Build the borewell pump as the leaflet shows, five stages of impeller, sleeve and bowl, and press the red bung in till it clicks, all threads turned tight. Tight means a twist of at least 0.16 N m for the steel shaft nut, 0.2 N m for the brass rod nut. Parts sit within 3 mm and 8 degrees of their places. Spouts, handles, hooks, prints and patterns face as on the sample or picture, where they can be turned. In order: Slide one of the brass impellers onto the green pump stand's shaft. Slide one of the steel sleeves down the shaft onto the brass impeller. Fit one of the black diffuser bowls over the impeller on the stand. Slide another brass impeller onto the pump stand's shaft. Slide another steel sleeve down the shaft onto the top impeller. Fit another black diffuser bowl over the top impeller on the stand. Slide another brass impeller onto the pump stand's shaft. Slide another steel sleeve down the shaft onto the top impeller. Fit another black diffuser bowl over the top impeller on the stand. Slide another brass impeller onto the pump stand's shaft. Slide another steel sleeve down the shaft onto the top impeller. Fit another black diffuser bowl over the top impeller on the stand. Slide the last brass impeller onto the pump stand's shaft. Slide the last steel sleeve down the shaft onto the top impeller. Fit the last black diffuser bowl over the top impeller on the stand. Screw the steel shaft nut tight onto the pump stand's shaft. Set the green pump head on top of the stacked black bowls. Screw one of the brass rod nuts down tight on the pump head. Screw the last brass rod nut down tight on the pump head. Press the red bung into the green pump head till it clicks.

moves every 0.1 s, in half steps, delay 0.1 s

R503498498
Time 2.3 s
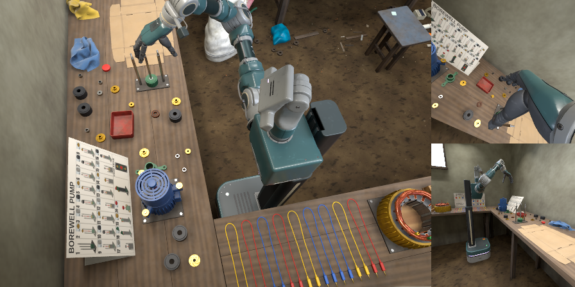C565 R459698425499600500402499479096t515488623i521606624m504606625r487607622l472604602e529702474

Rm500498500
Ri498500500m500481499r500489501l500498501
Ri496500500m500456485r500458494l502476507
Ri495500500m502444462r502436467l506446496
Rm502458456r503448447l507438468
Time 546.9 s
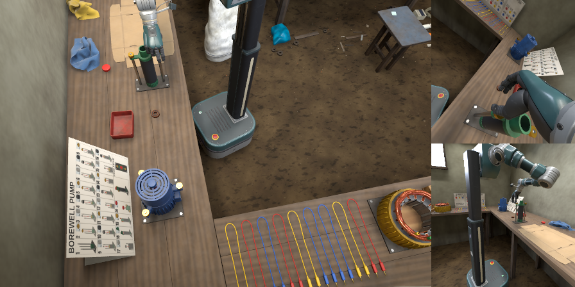C565 R448755476500600500520500402033t523522625i524570625m507570626r490540566l479539560e431707580

R479500492t492505499
R477500500t491502500
R478500511t492498500
R488500519t495496501
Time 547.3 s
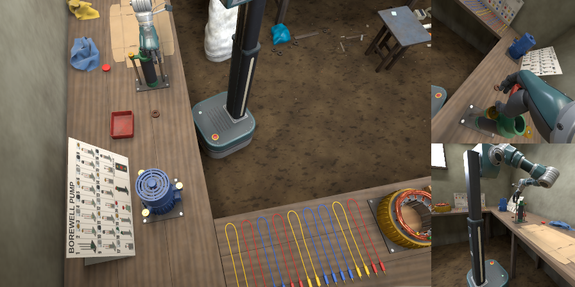C565 R444755475500600500520500402024t514531623i524570625m507570626r490540566l479539560e430706580

R497500523t497494501
R506500525t500494501
R515502521t502492502
R522502517t505491502
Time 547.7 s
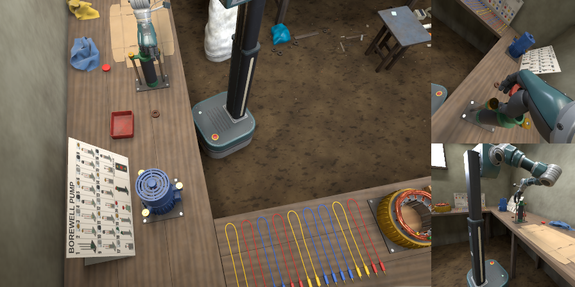C565 R443755480500600500520500402028t508527623i524570625m507570626r490540566l479539560e432704584

R528500509t507493502
R529500499t510497501
R528500488t510502500
R524500478t508506499
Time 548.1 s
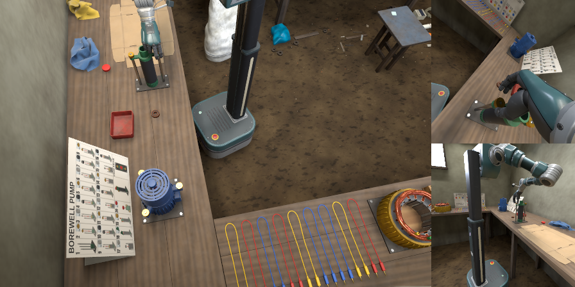C565 R447755481500600500520500402041t514514625i524570625m507570626r490540566l479539560e432705585

R514498473t506509499
R502498473t502511499
R492498475t499511499
R484500481t496510499
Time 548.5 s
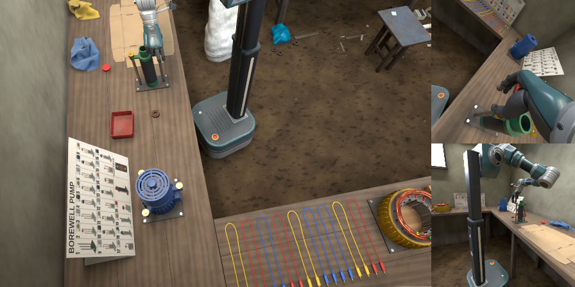C565 R448755476500600500520500402033t523522625i524570625m507570626r490540566l479539560e431707580

R479500489t494507499
R477500500t493502499
R483498510t494499500
R490498518t495496500
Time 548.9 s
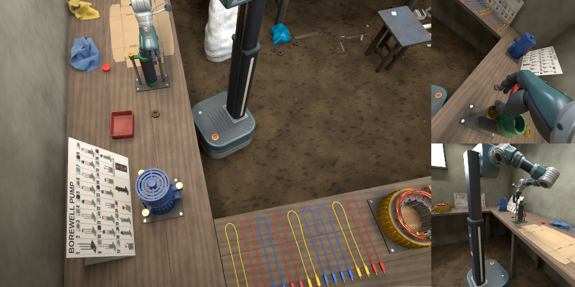C565 R443755475500600500520500402024t516531623i524570625m507570626r490540566l479539560e431706580

R499500522t497494501
R504502523t499491502
R513502522t501489502
R521502520t504487503
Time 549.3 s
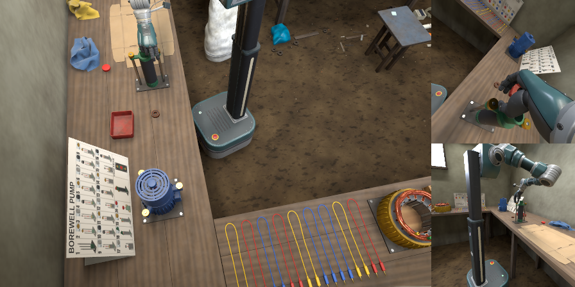C565 R442755479500600500520500402024t509531622i524570625m507570626r490540566l479539560e432704584

R522502513t506487502
Rt510492502
Rt510498501
Rt506502500
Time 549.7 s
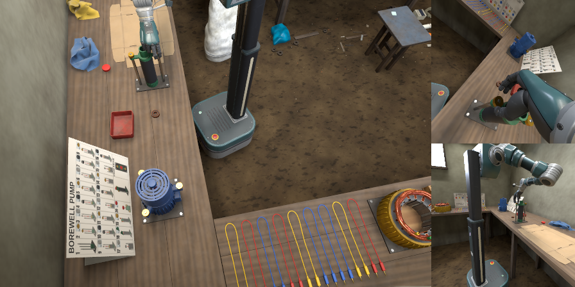C565 R445755481500600500520500402039t516516625i524570625m507570626r490540566l479539560e432704586

Rt503504500
Rt502506500
R508500498t501507499
R517500494t500509499
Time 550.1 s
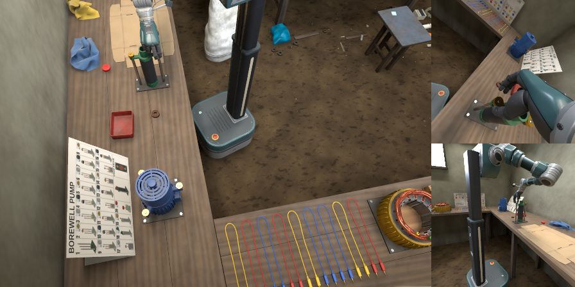C565 R445755481500600500520500402038t518517625i524570625m507570626r490540566l479539560e432704585

R524500490t499510499
R525498483t500511499
R516498476t499512498
R506498471t498513498
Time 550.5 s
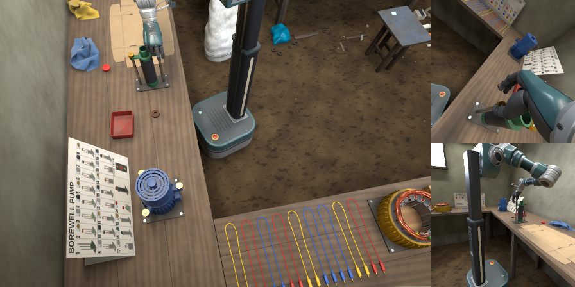C565 R449755479500600500520500402035t519520625i524570625m507570626r490540566l479539560e432706583

R495498473t496511498
R486498480
R482500490t497499500
R483500499t499494501
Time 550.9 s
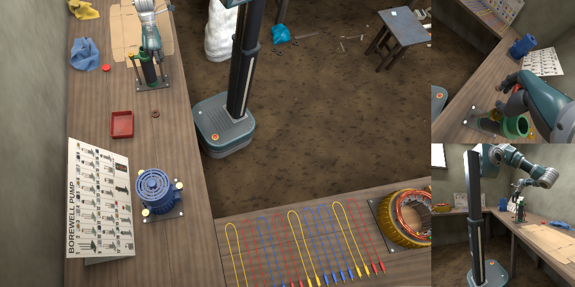C565 R446755475500600500520500402025t515530623i524570625m507570626r490540566l479539560e431707579

R484500505
R487500513t500493501
R491502520t500492502
R499502526t500489502
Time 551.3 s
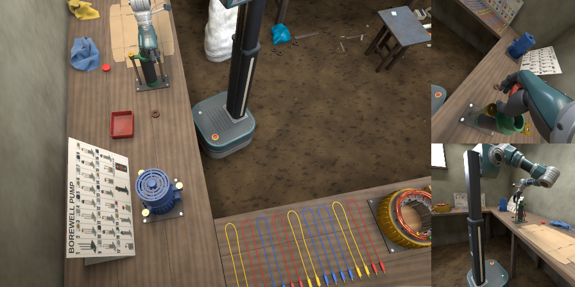C565 R443755476500600500520500402024t514531623i524570625m507570626r490540566l479539560e431705581

R509502527t501487502
R519502524t503486502
R528502516t506487502
R534500505t508493501
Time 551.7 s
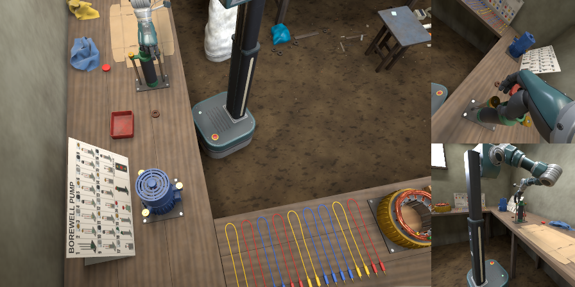C565 R444755481500600500520500402038t511517625i524570625m507570626r490540566l479539560e432704585

R531500493t507500501
R522500482t504503500
R513502478t501506500
R504500476t499508499
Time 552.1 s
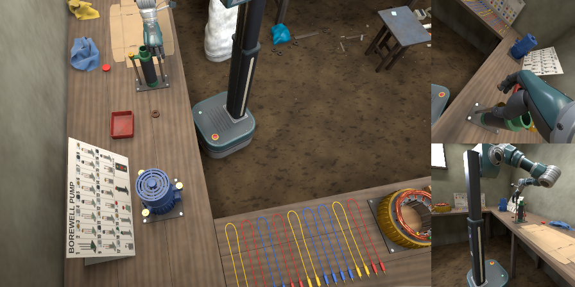C565 R449755479500600500520500402040t520515625i524570625m507570626r490540566l479539560e432707583

R496500477t496509499
R488498479t494508499
R480498486t493508499
R474500495t491504499
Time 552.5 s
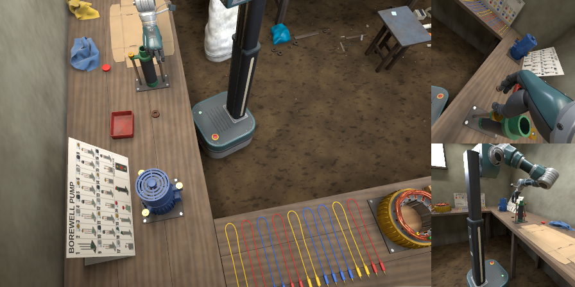C565 R447755475500600500519500402028t520527624i524570625m507570626r490540566l479539560e431708579

R475500506t491500499
R484500516
R495500522t497496500
R503500521t501496501
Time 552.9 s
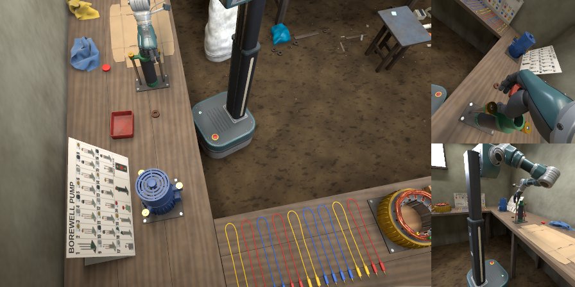C565 R442755477500600500520500402025t510530623i524570625m507570626r490540566l479539560e431705582

R511500522t503493502
R519500519t505492502
R524502513t507493502
R533502504t509496501
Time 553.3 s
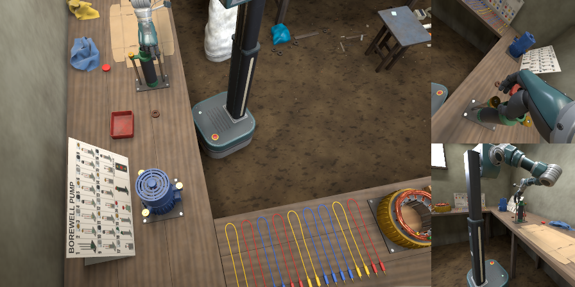C565 R444755481500600500520500402034t508521624i524570625m507570626r490540566l479539560e433704585

R531500493t511500501
R526498482t510504500
R520498474t507508499
R509500472t503510499
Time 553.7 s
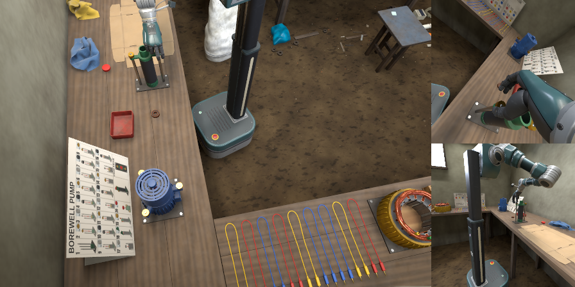C565 R448755479500600500520500402038t520517625i524570625m507570626r490540566l479539560e433707583

R496500474t499510499
R489500481t497507499
R481500488t494504499
R480500498t494501500
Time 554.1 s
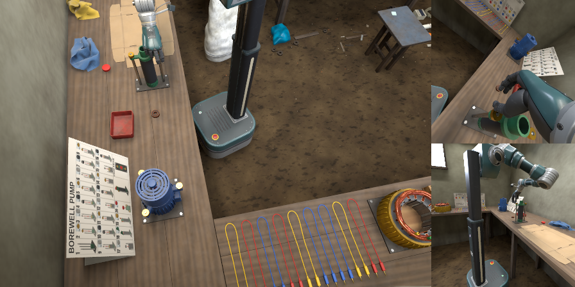C565 R446755475500600500520500402027t520528624i524570625m507570626r490540566l479539560e431708579

R483500506t494498500
R488500514t495496501
R492502521t496493501
R498500524t497490502
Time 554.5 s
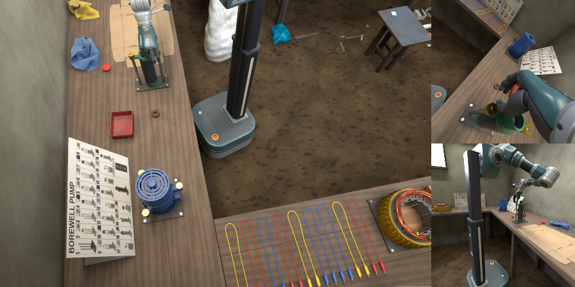C565 R443755477500600500520500402022t513533622i524570625m507570626r490540566l479539560e431706582

R510500524t499488502
R520502521t502487502
R523502514t505488502
R520502506t508492502
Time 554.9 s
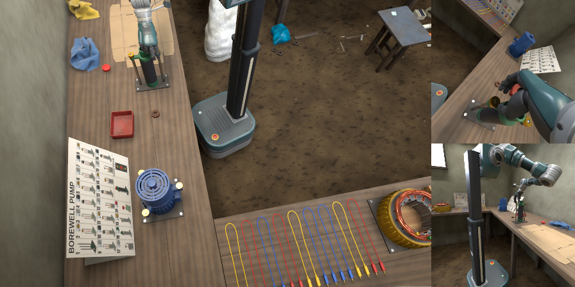C565 R444755481500600500520500402036t509519624i524570625m507570626r490540566l479539560e433704585

Rt509498501
Rt506502500
Rt504504500
Rt502506499
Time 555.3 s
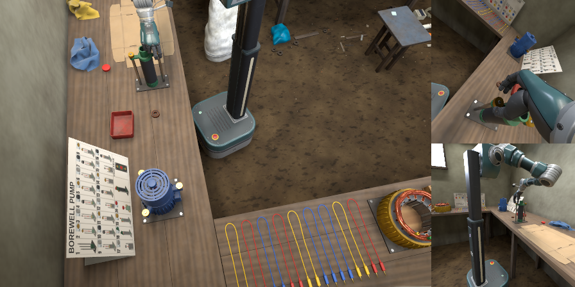C565 R445756481500600500520500402040t517515625i524570625m507570626r490540566l479539560e433705585

R506498499t502508499
R512498497t501509499
R522498494t501510499
R524498486t501511499
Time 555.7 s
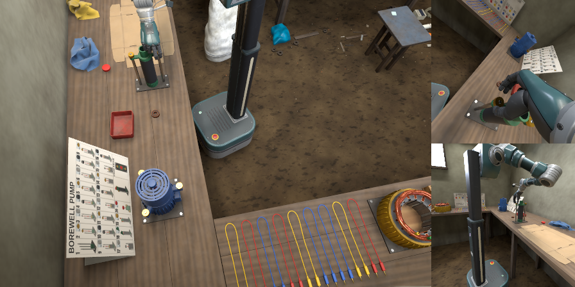C565 R446756481500600500520500402038t516517625i524570625m507570626r490540566l479539560e433705585

R523498479t501512499
R512498474t500514498
R501500471t497513498
R490500476t495510498
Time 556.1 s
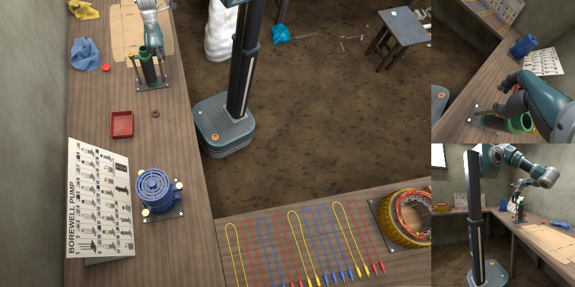C565 R449756477500600500520500402027t519528624i524570625m507570626r490540566l479539560e432708581

R485500483t495502499
R483498494t498495501
R483498503t500493501
R485500509t500494501
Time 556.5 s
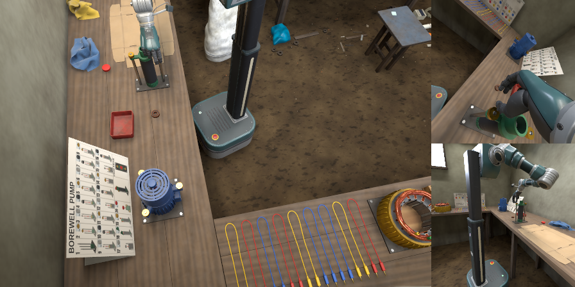C565 R445755475500600500520500402026t515529623i524570625m507570626r490540566l479539560e431708579

R489502516t500493501
R494502525t499491502
R503502528t499488502
R515502526t501487503e504484523
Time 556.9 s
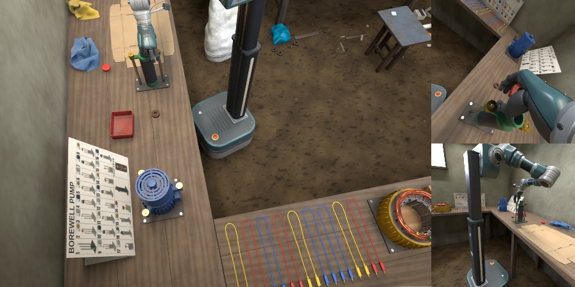C565 R442755478500600500520500402024t511531623i524570625m507570626r490540566l479539560e432705583

R524502521t504486502
R530502510t508487502
R535502500t510493501
R527500486t507501500
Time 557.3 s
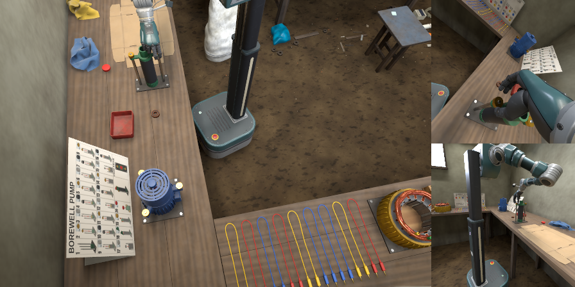C565 R446756481500600500520500402040t515515625i524570625m507570626r490540566l479539560e433704585

R518500480t504504500
R509500476t501506500
R500500477t499507500
R492500479t496509499
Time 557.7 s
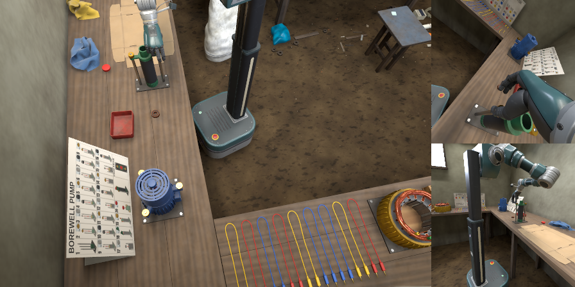C565 R449756477500600500520500402037t522518625i524570625m507570626r490540566l479539560e432707581

R484500484t494507499
R479500492t492505499
R474500499t490503499
R477502512t491500500
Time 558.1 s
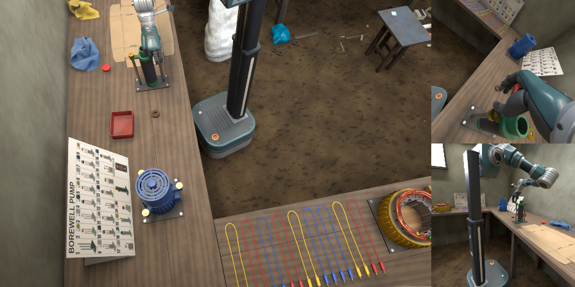C565 R445756474500600500520500402026t517529624i524570625m507570626r490540566l479539560e431707579

R484500519t493497500
R497500523t497495501
R507500524t499494501
R515500521t502494501
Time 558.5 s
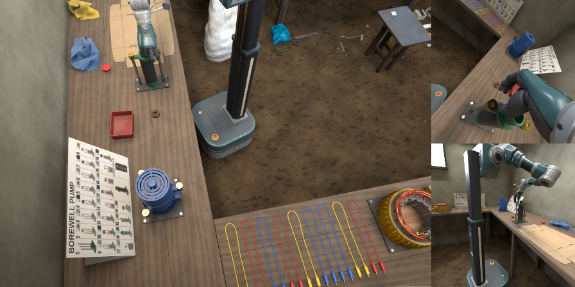C565 R442755478500600500520500402024t508531623i524570625m507570626r490540566l479539560e432705583

R520502518t505490502
R528502511t508489502
R533502504t511492502
R532502490t514497502
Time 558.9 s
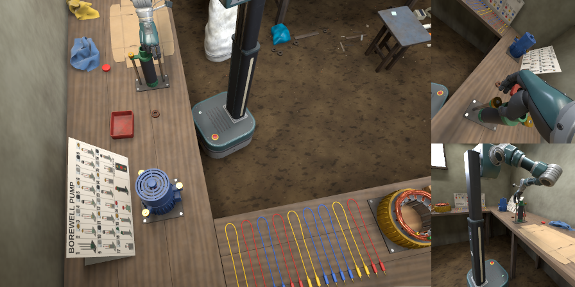C565 R445756481500600500520500402039t509516624i524570625m507570626r490540566l479539560e433704585

R524500478t511504501
R512500474t506507500
R501500474t502509499
R491500477t499508499
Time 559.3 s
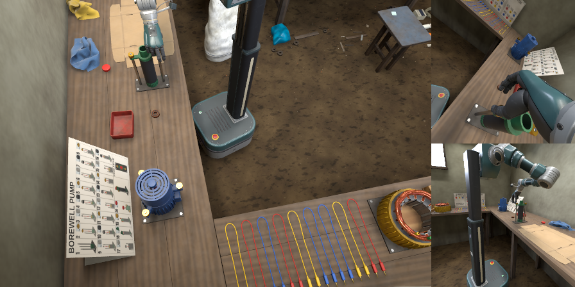C565 R449756477500600500520500402035t522520625i524570625m507570626r490540566l479539560e432707581

R485500483t496506499
R480500494t494503499
R480500502t493500499
R483502510t493498500
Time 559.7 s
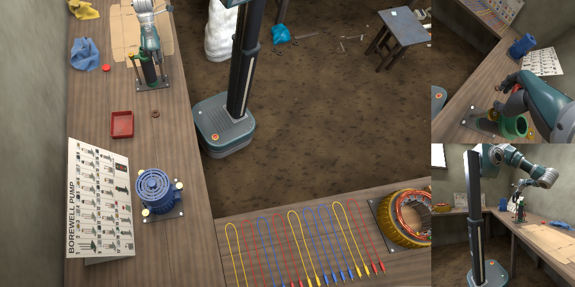C565 R445756475500600500520500402026t519529623i524570625m507570626r490540566l479539560e431707579

R488502519t494495501
R496500524t496493501
R504500526t498490502
R515500521t501491502
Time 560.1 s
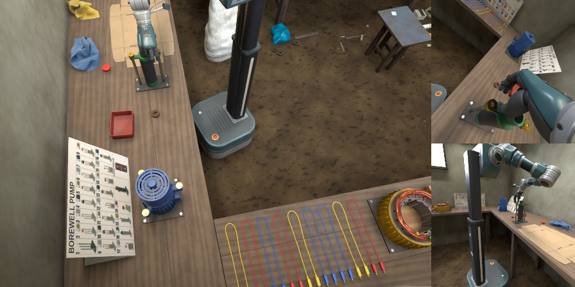C565 R442755478500600500520500402025t510530622i524570625m507570626r490540566l479539560e432705583

R522502522t504489502
R520504525t507489502
R511502526t509495501
R504500519t506500500
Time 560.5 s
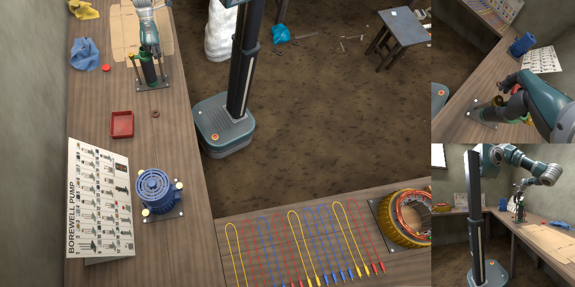C565 R444756484500600500520500402037t514518625i524570625m507570626r490540566l479539560e434703588

R501500506t501504500
R502500499t499505500
hold
Rt499503500
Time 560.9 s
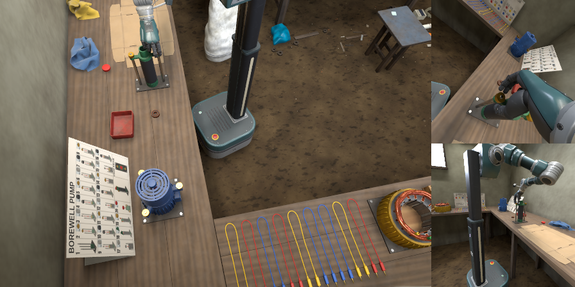C565 R444756484500600500520500402033t515522625i524570625m507570626r490540566l479539560e434702589

hold
R503500501500484500500t500504499i500499500m500498499
R503500501500448500500t501517496i499492498m499492497r500500498l500501498
R502500499500418500500t500504499i500499500m500498499r499500500l500501500
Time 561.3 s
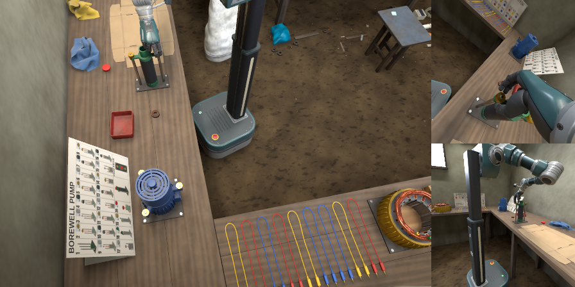C565 R444756485500600501535501406024t515528624i523568625m506568625r490540566l479539559e432701587

R501498497500404500500t501514496i499493498m500493498r500500499l500500499
R502498496500398500500t499495501i501501501m500502502r500500501l500500501
R503498498497396499500t499494502
R503498498499408498500t498493501i501503501
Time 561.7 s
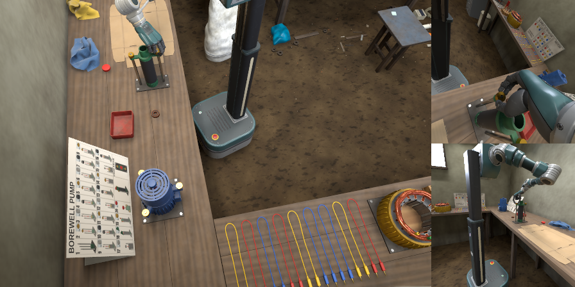C565 R444756485500600500587500451024t516528624i524567625m506567625r490540566l478539559e425702574

R504498500500446500500i500501500
Rt500500499
R504500502500498500500t500501500m500500499
hold
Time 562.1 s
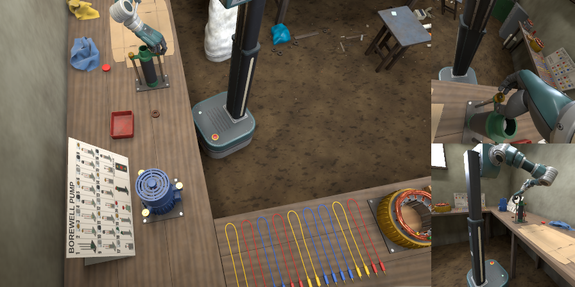C565 R444756485500600500596500473027t515525624i524567625m506568626r490540566l478539560e424703568

hold
hold
hold
hold
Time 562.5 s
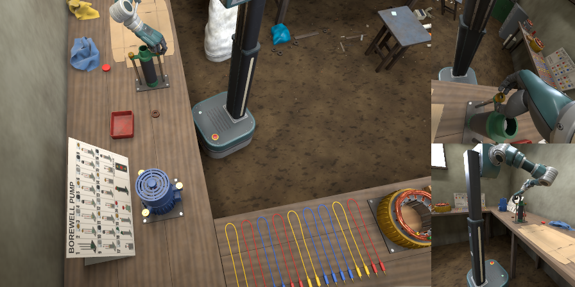C565 R444756484500600500596500473027t515526624i524567625m506568625r490540566l478539560e424703568

hold
Rt500504500i500496500m500497500
Rt500505500i500495500m500496500
Rt500505500i500495500m500496500
Rt500502500m500496500
Rm501500500
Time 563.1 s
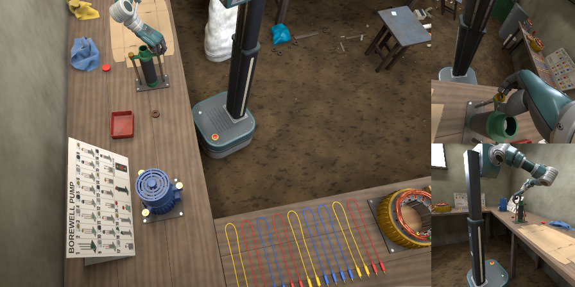C565 R444756484500600500596500473020t515529625i524564626m506564625r490540566l478539560e424703568

Rt501513496i499493498m500495498r500500499l501500499
Rt502524491i498488496m500490496r500500497l501500497
Rt503530488i497485495m499487494
Rr500500497
Ri497484495m499486494r500500497l501500498
R503498498501504502500l501500498
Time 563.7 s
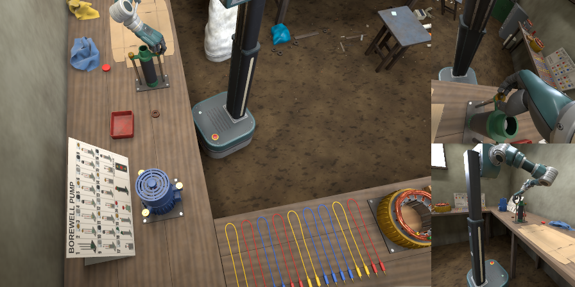C565 R444756485500600500596500473016t514532624i524562625m506563625r490540562l479539556e424703568

R503498498501518502500r500500497l500500498
R503500498500532500500m500487494r500500497l500500498
R503500498500538500500
R503500498500534500500t506529488i497486494r500501498l500501498
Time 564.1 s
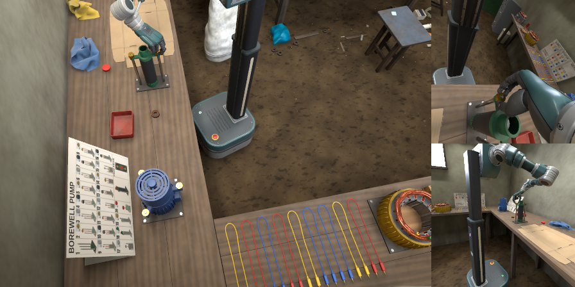C565 R444756485500600500590500456016t513531624i524561626m505563625r491540559l479539554e425703572

R503500498500522500500
hold
Rr499501499l500501499
hold
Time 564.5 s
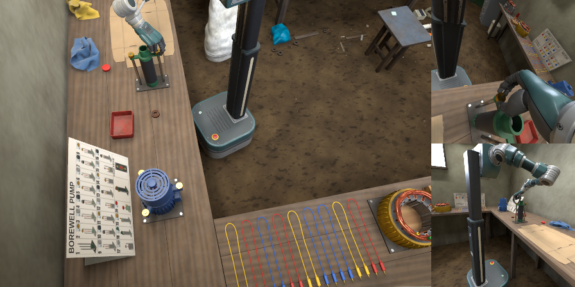C565 R444756485500600500585500448016t512531624i524562625m506563625r490541557l479541552e426703574

R503500498501504502500
R503500498501516502500t508529488r500501499l500501499
R503500498500526500500e506490525
R504500500500530500500
R504500500500528500500
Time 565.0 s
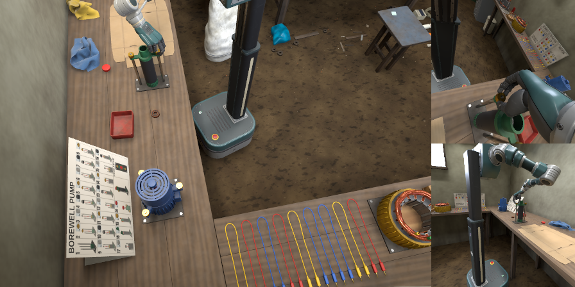C565 R444756485500600500578500438016t512531624i524562625m506563624r490542556l478542551e427701578

R504498500500518500500
Rt511529488r500501499
hold
hold
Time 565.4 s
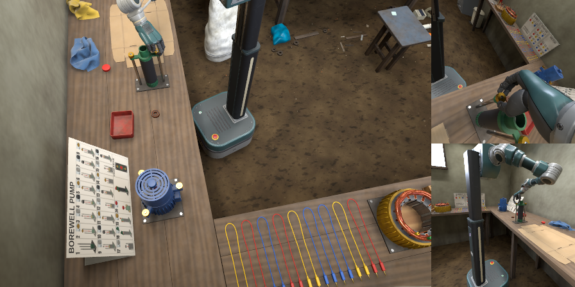C565 R444756485500600500571500430016t511531624i524562625m506563625r490543556l478542551e428701580

R506500499500514500500
R506500499500526500500
R507500500500532500500t512530488i497485495
R507500500501530502500
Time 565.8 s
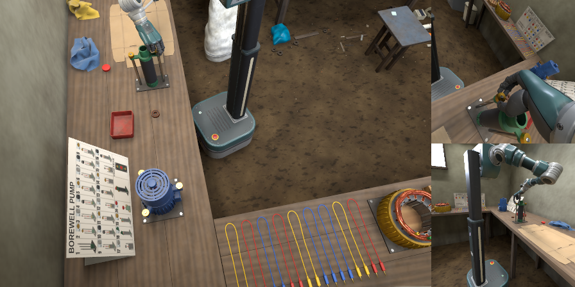C565 R444756485500600500561500421016t511531624i524561625m506563624r490543556l478542551e429701583

R507500500501520502500
Rt514530487
hold
hold
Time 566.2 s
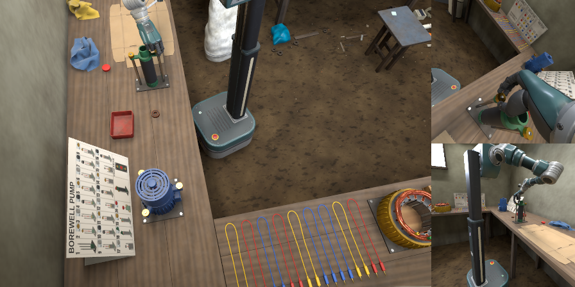C565 R444756485500600500554500416016t510531624i524561625m506563624r490543556l478542551e430701584

R506500499500512500500t516530487
R507500500500524500500
R509500499500528500500
R509500499500526500500
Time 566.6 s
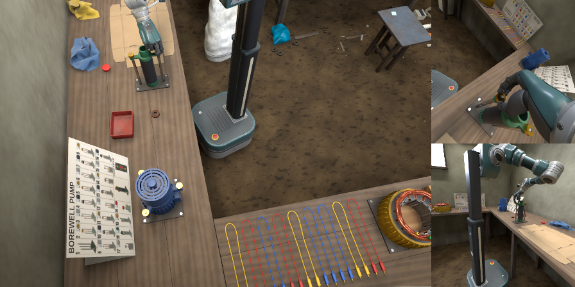C565 R445756485500600500544500410016t510531624i524561625m506563625r490543556l478542551e431701586

R509500499500518500500t517531487
Rt506525490i498490496m500488495
Rt492510496i499492497
Ri499491496
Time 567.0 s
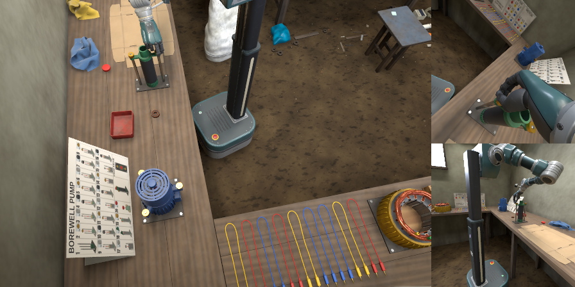C565 R446756484500600500537500407000t526550618i522557624m506559624r490543556l478542551e432701587

Rt494507497
R495500503t492500500i500496498m500495498r500499502l500499501
R492500502t491486504i501505500m500503500r500498506l501498505
Rt490476506i501510501m500508501r500498509
